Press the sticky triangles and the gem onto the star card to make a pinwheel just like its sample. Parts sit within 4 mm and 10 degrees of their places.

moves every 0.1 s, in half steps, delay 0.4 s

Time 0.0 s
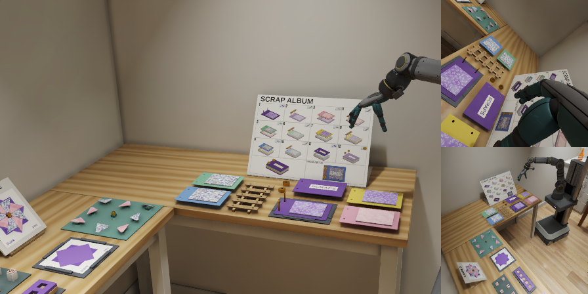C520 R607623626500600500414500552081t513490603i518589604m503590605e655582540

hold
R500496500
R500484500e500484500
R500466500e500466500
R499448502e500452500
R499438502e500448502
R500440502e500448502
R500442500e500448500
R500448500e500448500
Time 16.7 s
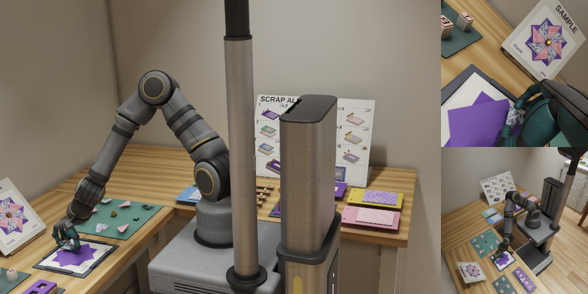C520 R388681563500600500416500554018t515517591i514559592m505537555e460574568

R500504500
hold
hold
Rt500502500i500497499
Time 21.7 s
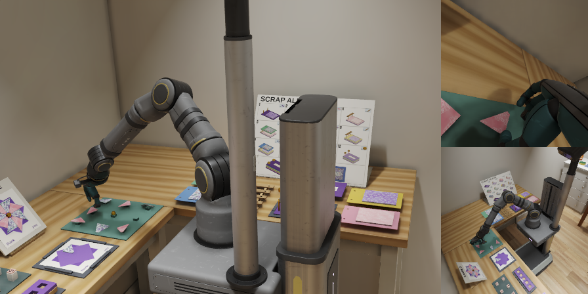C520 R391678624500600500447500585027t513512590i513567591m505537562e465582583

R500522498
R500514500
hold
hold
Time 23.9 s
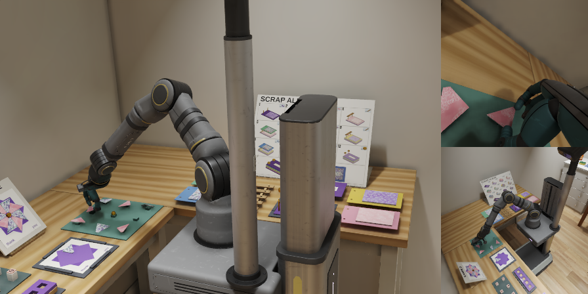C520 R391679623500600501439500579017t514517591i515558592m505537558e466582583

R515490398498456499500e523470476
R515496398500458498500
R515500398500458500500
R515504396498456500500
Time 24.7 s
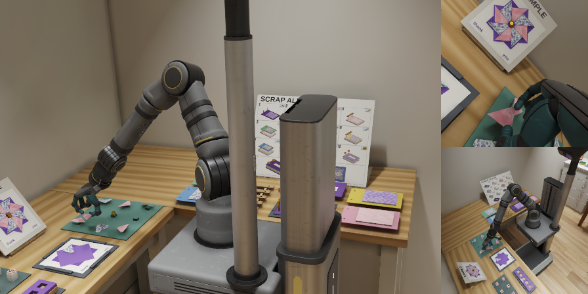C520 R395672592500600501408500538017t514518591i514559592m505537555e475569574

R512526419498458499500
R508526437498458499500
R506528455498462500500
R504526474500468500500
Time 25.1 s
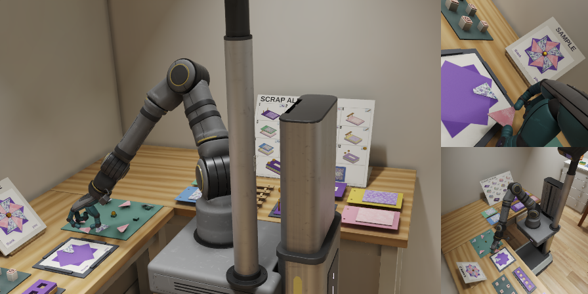C520 R398674574500600501401500513017t514518591i514559592m505537555e478569576

R502518489500480500500
hold
hold
hold
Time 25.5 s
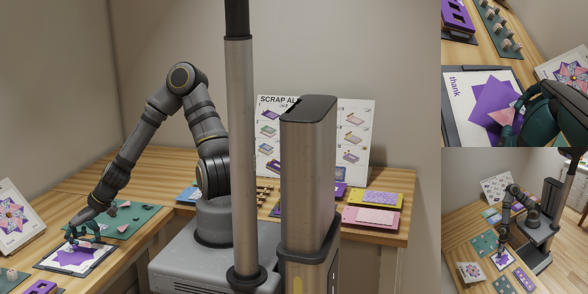C520 R400678562500600500401500487017t514518591i514559592m505537555e476573580

hold
hold
hold
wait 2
R500506502509500504500e510520524
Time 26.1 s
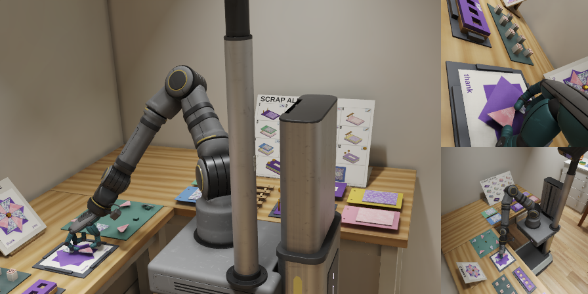C520 R400681560500600500402500479017t514518591i514559592m505537555e475575581

R500512502516500509500
R500514502514500509500
R500512502
R500508502503500503500
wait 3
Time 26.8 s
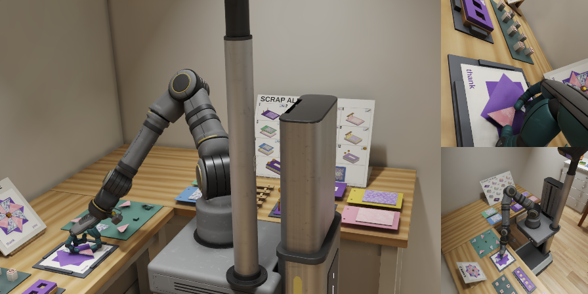C520 R400682561497600507402498479017t514518591i514559592m505537555e477580587

Rt500502499i500496498
Rt500501500i500498500
Rt500499500i500501500
Rt500498500i500502500
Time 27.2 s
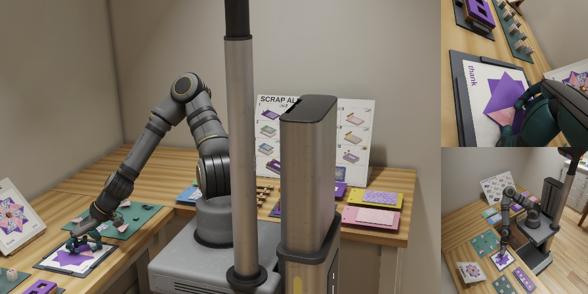C520 R400683561495600508402497479017t514518591i514559592m505537555e478582589

Rt500497500i500503500
Rt499495500i499506500m500500502
Rt499495500i499507500m500500504
Ri499505499m500500505
Rm500500505
hold
R498498500m500500502
R498492500494500501500
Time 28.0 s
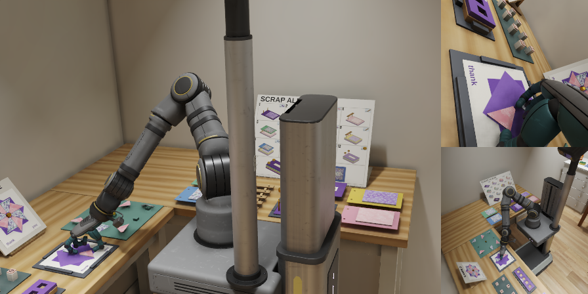C520 R400683561495600508402497479026t513512591i513566592m505537558e478582589

R498486500489500505500
R484486493485500506500
R471490482485498506500
R471500482488498503500
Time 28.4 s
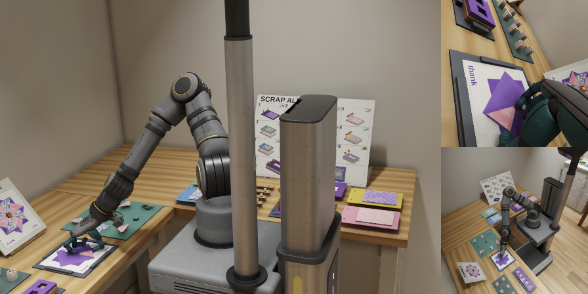C520 R400683561495600508402497479027t513512591i513567591m505536562e478582589

R484508491
R496514499
R500514500
R500510500
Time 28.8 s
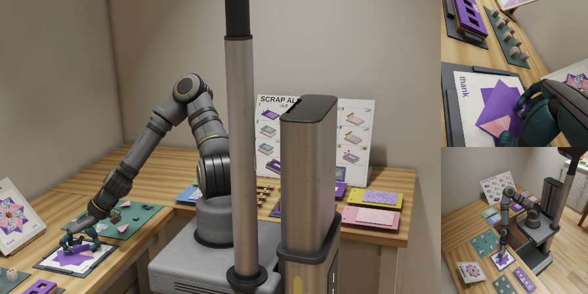C520 R397681559492600500403492478028t513512591i513567591m505536562e479583590

R500510500
hold
Rt501499500
hold
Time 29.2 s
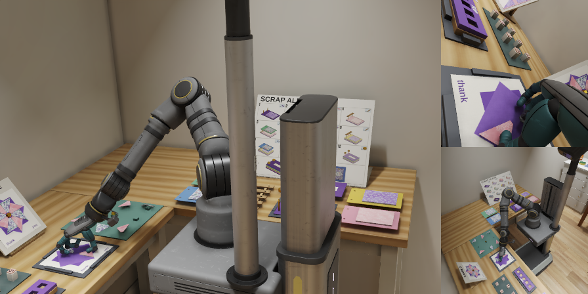C520 R396683558492600498403492478027t513512591i513567591m505536562e477585591

R499506502t501498500
R501496506497500503500
R507486513493500504500t502498501
R517472531489500505500
R528462549488500503500t500499500
R542462574488500503500t499501500
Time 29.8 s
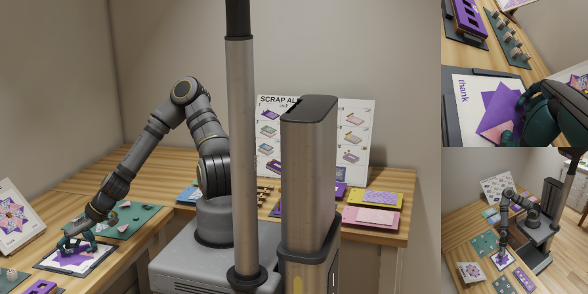C520 R396683558493600498403492478027t512512590i513567591m505536562e477585591

R552468591486500503500
R559476605486500503500
R561482611486500503500
R561488611486498503500e542492494
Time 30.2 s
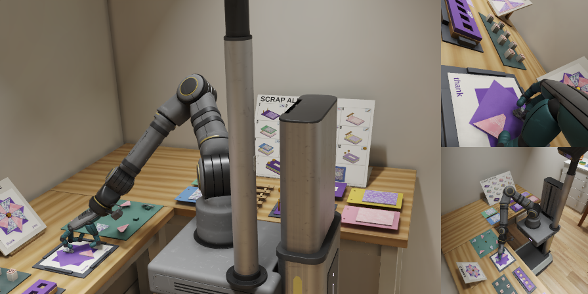C520 R398679562491599493403489479028t514511591i513567591m505536562e483583591

R561492611486498503500
R561494611486500503500
R561498613488500501500
R561502613488500501500
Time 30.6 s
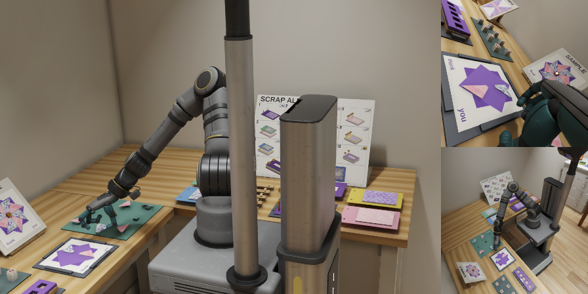C520 R408674579488598485403486480027t513512591i513567591m505536562e494578589

R561506611488498503500
R560508609486498503500
R557512606486500503500
R551516595486500503500
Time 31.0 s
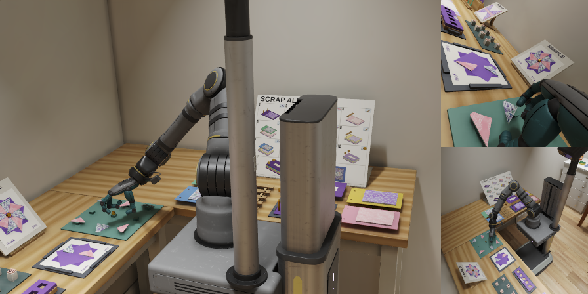C520 R419673598486597478404482481027t513512591i513567591m505536562e500580590

R543518578488500503500
R529520555488500503500
R518522535492500502500
R508516517494500501500
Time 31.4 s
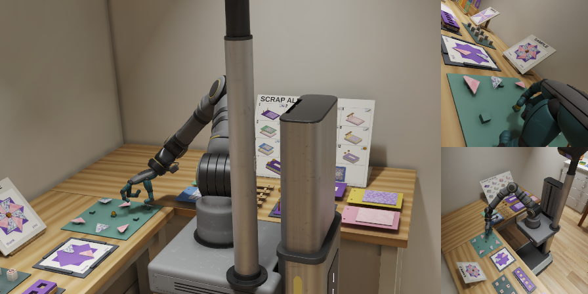C520 R429674617485594470404479481027t513512591i513567591m505536562e502587595

hold
hold
hold
hold
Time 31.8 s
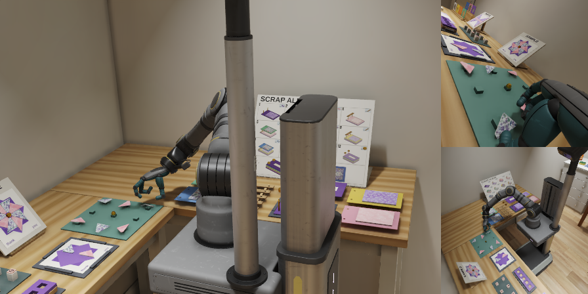C520 R435677628483591463405475483027t513512591i513567591m505536562e502596599

hold
hold
R498500499
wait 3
R497508495500502500500
R495518489
R492522485
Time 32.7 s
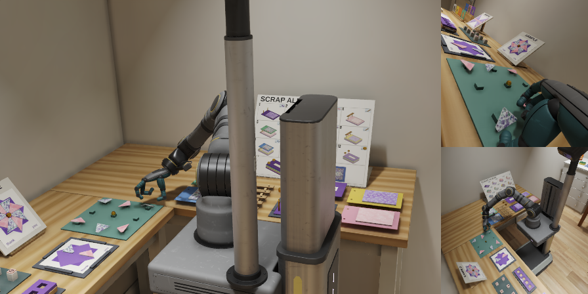C520 R436678629483591462405475483027t513512591i513567591m505536562e502598600

R493520489500502500500
R496514493
hold
hold
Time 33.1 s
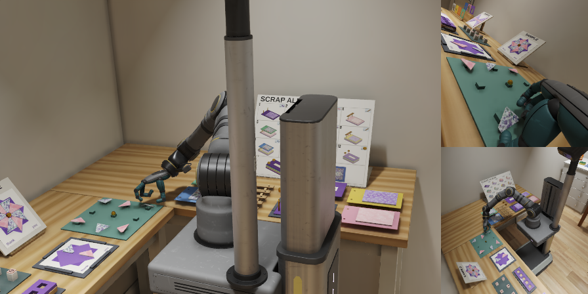C520 R435680627483591462405475484027t513512591i513567591m505536562e502598600

Rt500499500
hold
Rt500502500i500497500
R506502499t501504500i501495500
R510504500
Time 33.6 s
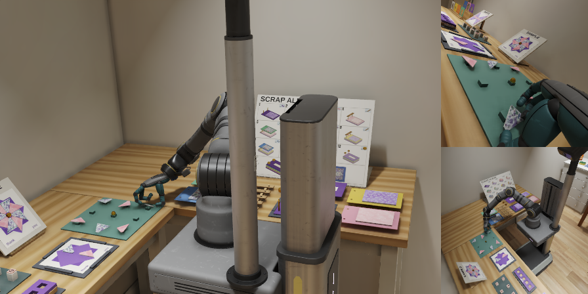C520 R435682626482591463404475485027t513512590i513567591m505536562e502599600

Rt501503500i501495500
R506502501t500502500i500495500
Ri500495500
Rt500496500i500498500
Rt500499500
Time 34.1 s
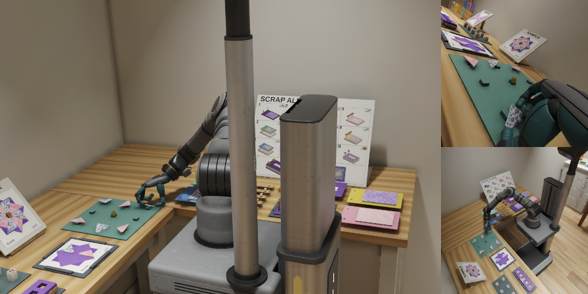C520 R436682626482591462404475484021t513516590i514562591m505536562e503599600

Rt500502500i501497499m500500498
Rt500503500i501496499m500500497
Rt500504500
Ri501495498m500500497
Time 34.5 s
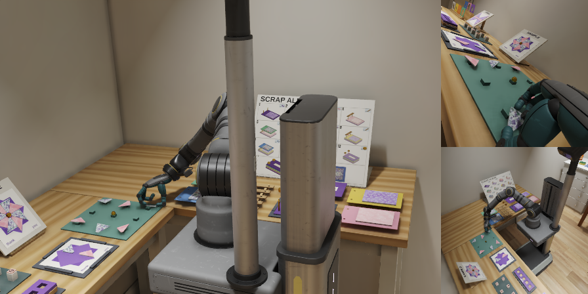C520 R436683626482591462404475484019t514516590i514559592m505536562e503599600

hold
Ri500495498m500500497
hold
hold
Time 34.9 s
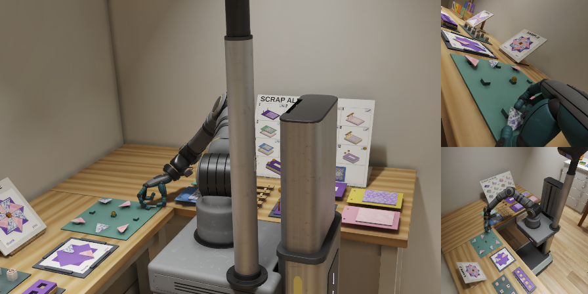C520 R437682627482591462404475485018t514517591i514559592m505537559e503599600

R496496501503494497500m500501498
R496488499505488497500
R487476489509480496500
R480466474511478495500
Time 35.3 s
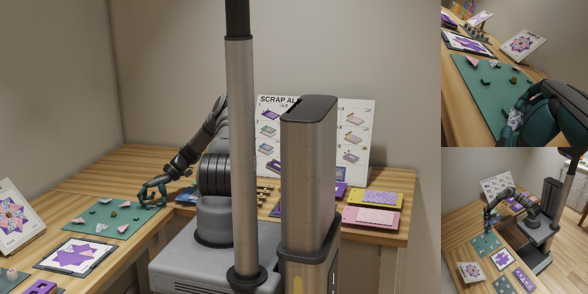C520 R437682627482591462404475485018t514517591i514559592m505537556e503599600

R464462451514476497500
R453466431514474497500
R440472411512474497500
R434478400512474497500
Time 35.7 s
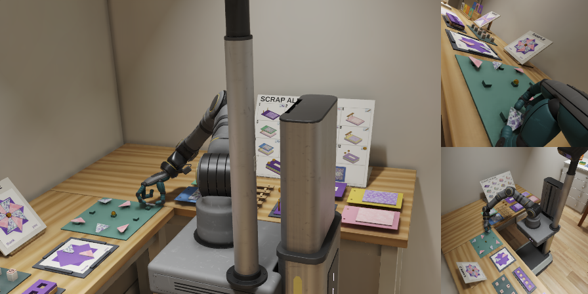C520 R436680626487593465405478476018t514517591i514559592m505538554e502597600

R430486393512474497500
R430490391514474497500
R429494389514474499500
R430496391514474499500
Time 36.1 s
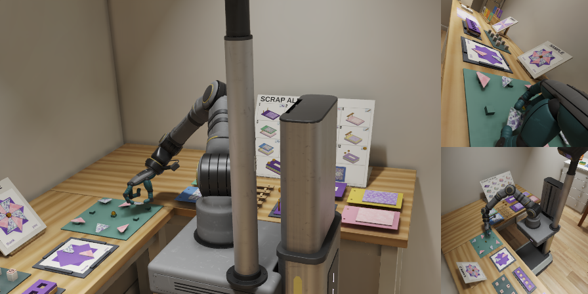C520 R427675614494595471410482461018t514517591i514559592m505538554e497589597

R430500391513474501500
R430502391513476501500
R431506389513476501500
R432508391513476501500
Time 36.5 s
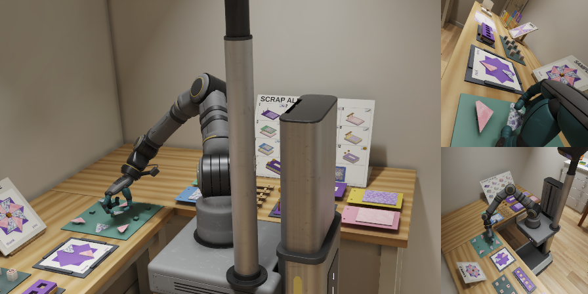C520 R415673595499598478417487446018t514517591i514559592m505538554e490583592

R432512393513474503500
R435516398513474503500
R444520410513474505500
R454522424513476505500
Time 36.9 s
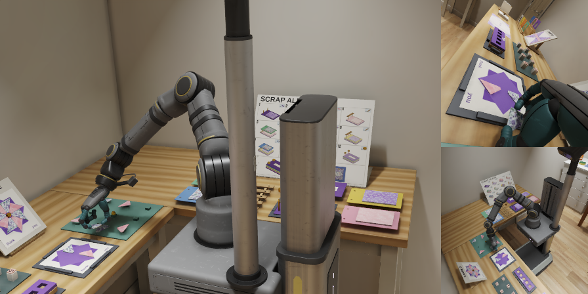C520 R403674576502599486426492433018t514517591i514559592m505538554e480581589

R467524448511478504500
R480524466509482504500
R490518484505488503500
hold
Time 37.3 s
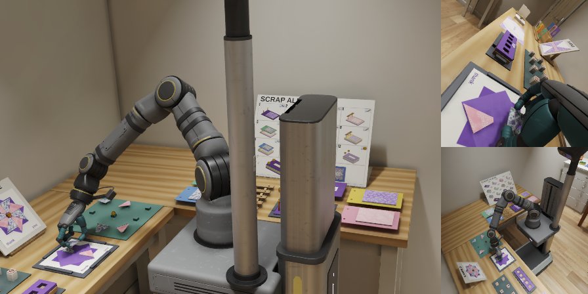C520 R392677559502600495438497422018t514517591i514559592m505538554e468582584

hold
hold
hold
hold
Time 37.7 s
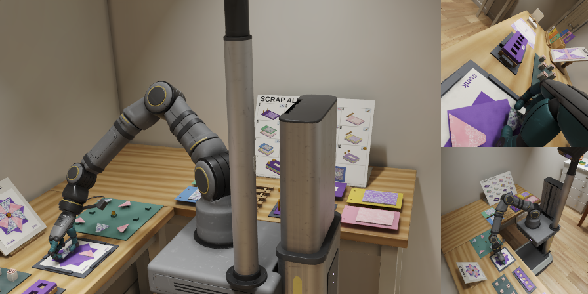C520 R388681553500600500446500416018t514517591i514559592m505538554e461585582

hold
R500498502
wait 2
R502506500500506498500
R504514499499510496500t499503498i501495499
R506516499499510496500
R504514499
R502510500
hold
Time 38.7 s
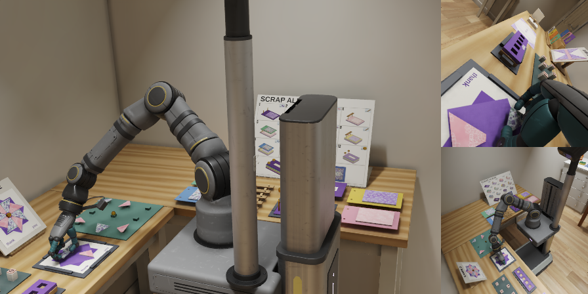C520 R389681554500600500446500416018t514517591i514559592m505538554e461585582

hold
hold
Rt500502499i500497499
Rt500501500i500499500
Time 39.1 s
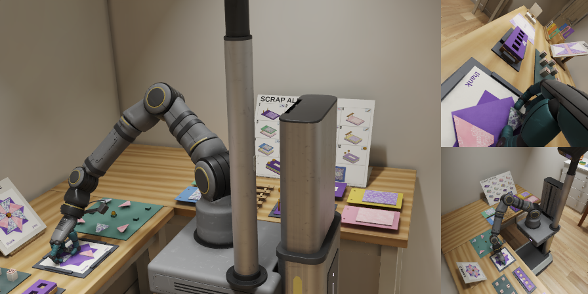C520 R389684553502600499442500418018t514518591i514559592m505538554e460586582

Rt500499500i500501500
Rt500498500i500502500
Rt500497500i500503500
Rt500496500i500504500
Rt498495500i499509500m500499503
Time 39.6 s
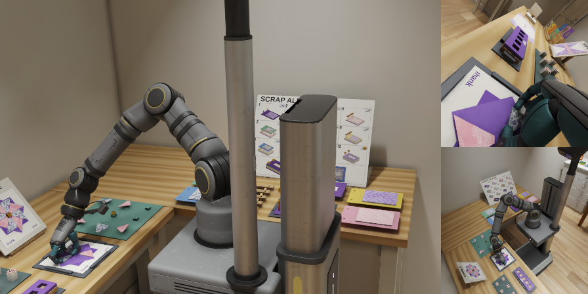C520 R389684553502600499442500418018t514518591i514559592m505538554e460586582

Rt499496500i498509500m500500505
Rt500498500i498508500m500499506
Rm500500505
R500496500501500498500
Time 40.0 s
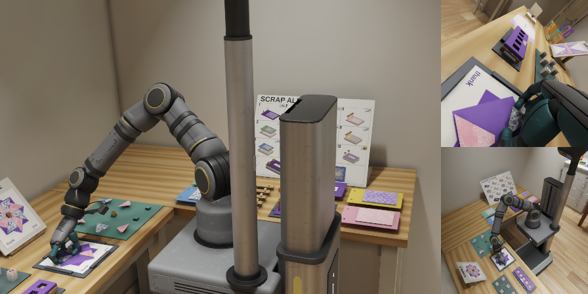C520 R389684553502600499442500418023t513514591i514562591m505538554e460586582

R500490500505500497500
R502484510511500495500i500499500m500500501
R507486529513500495500i500497500
R509492537512500497500i500496500
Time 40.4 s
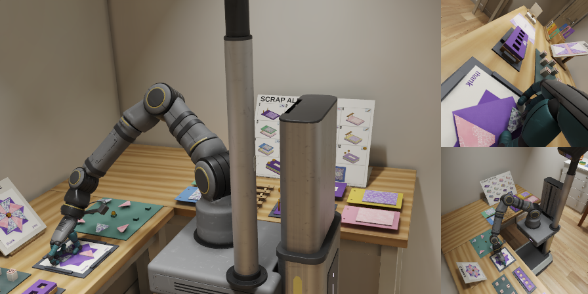C520 R389684553502600499442500418029t513511591i513570591m505537561e460586582

R507502529
R503512514
R501518504
R500516500
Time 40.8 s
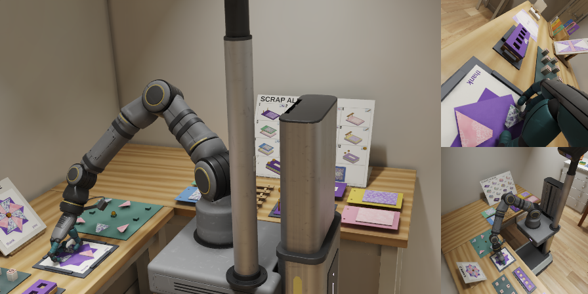C520 R390682556505600505442507419029t513511591i513569591m505537562e460583579

R500514502i500501501
hold
R502510501501500498500
Ri499502504
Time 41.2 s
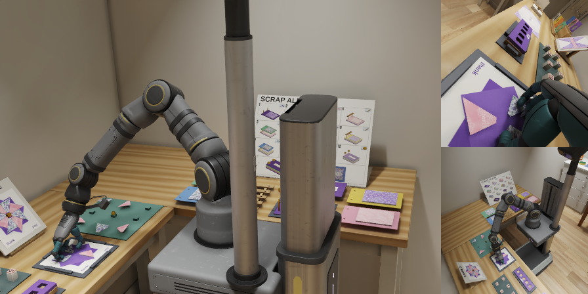C520 R390683558504600507442508419027t513511591i513566590m505537562e460583579

hold
Ri499503504
R503508503501506498500i499503504
R503502503501516498500
R502494510502528500500i499504504
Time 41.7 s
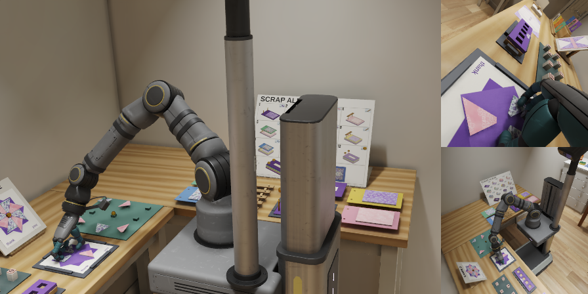C520 R390683558504600506442508419027t513511591i513566589m505537562e460583580

R504484516500538500500
R506478527500544500500
R512472536500548500500
R517472545500548502500i500498498
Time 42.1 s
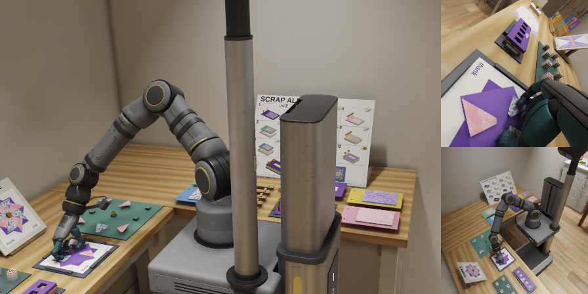C520 R391683558505600506440508421027t513511591i513566591m505537562e460583579

R518474551500548502500
R519480555499546502500
R519482557498546500500i500499499
R519486557498548500500
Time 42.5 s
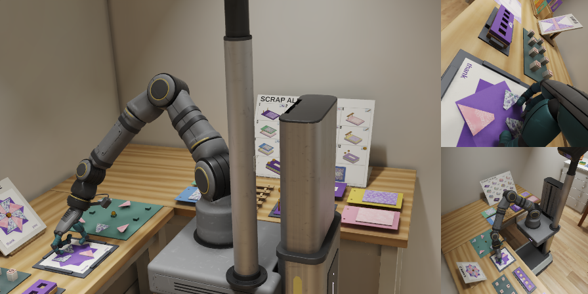C520 R392680562506600505422508438029t513511591i512570594m505537562e465578577

R519488557500548502500
R519490557500548502500
R522492559500546502500
R522492559500546502500
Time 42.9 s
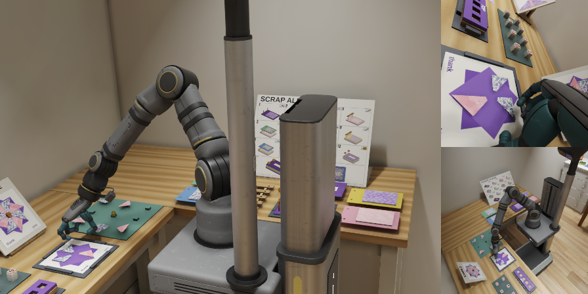C520 R395676571506600502408506462028t513511591i513567592m505537562e471573576

R522494559500546502500
R519494557500548500500
R519496557500548500500
R519496557502548501500
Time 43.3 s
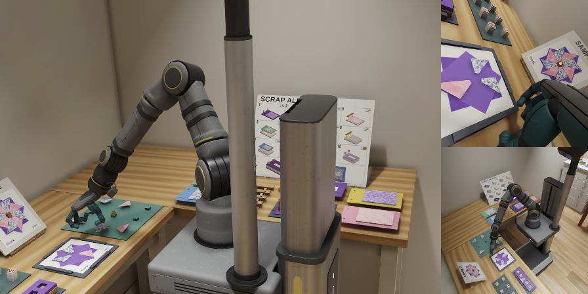C520 R399674581505600500401505490028t513511591i513567591m505537562e475569574

R521496557502546501500
R521498557502546501500
R521498557500546502500
R522500559500548502500
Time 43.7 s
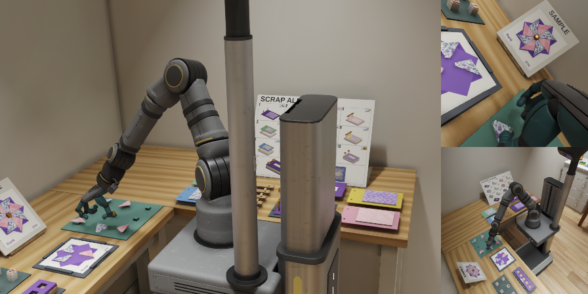C520 R402673591505600499402505519028t513511591i513567591m505537562e476567571

R522500559500548500500
R520500559502548500500
R519502557502546500500
R521504557502546501500
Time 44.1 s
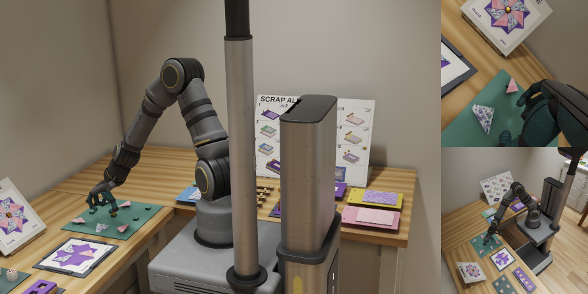C520 R406673601503600498411503546028t513511591i513567591m505537562e474566567

R522504559502548501500
R522506559502548500500
R522506559502548500500
R521506557504546499500
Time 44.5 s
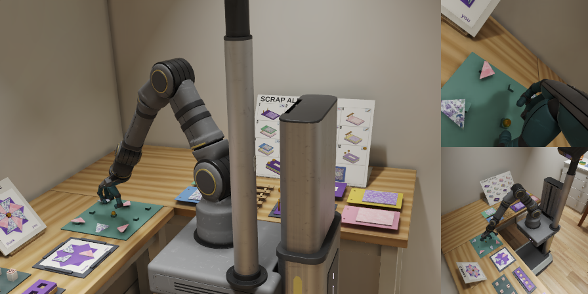C520 R410673611502600498428503569028t513511591i513567591m505537562e468566562

R521508557504546501500
R518510551504546499500e417576441
R517512545504548499500
R510512535504546499500
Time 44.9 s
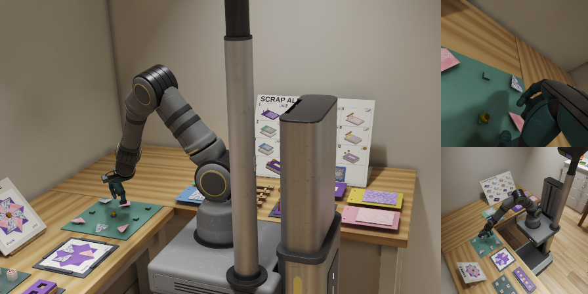C520 R413674621501600497450503587028t513511591i513567591m505537562e457570554

R507512523504540501500
R505510513502530501500
hold
hold
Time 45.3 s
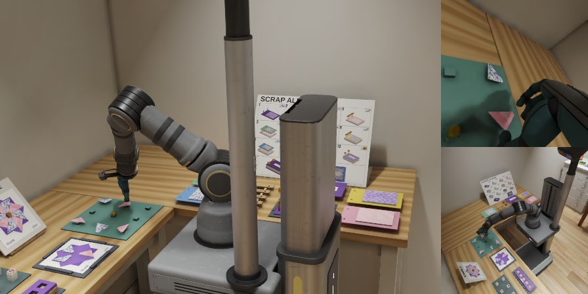C520 R417676630500600498476502597028t513511591i513567591m505537562e443582545

hold
hold
hold
R500512500
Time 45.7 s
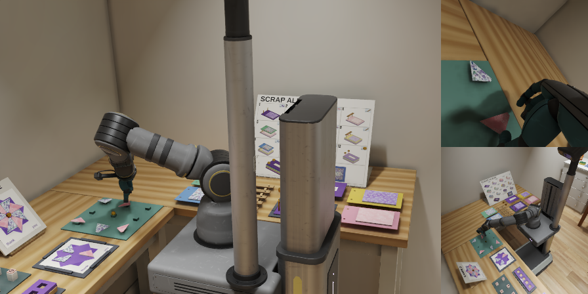C520 R418677633500600500496500600028t513511591i513567591m505537562e436593539

R500522498500500498500
R500526498
R498522500
R500514500
hold
